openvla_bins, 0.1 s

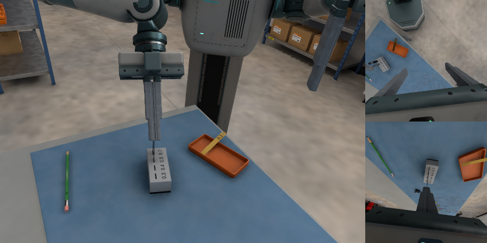R -57 27 560, 5 100 -4, 98 -5 18, 0. L 286 -56 452, -8 80 59, 99 14 -7, 128. Camera 468, 8 -81 -59

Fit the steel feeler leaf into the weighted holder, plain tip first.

128 130 130 128 128 128 0 128 128 128 128 128 128 255
